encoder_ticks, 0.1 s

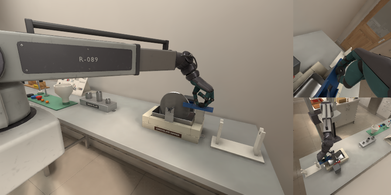R joints 29 88 170 -34 -72 68, 632 -427 180, 1 0 -100, -1 -100 0, 21, tips 10 27 121, 25 62 123, 6 65 123, -8 28 65, -17 31 57. Torso joints 679. Base. Camera -76 -400 416, 89 34 -31, 36 -93 3
2380,3053,170,1666,1232,2817,21,10,27,121,25,62,123,6,65,123,-8,28,65,-17,31,57,679,0,0,2048

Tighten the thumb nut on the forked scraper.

2380,3054,169,1668,1235,2813,7,9,27,121,25,61,123,5,65,123,-8,28,67,-17,31,57,679,0,0,2048
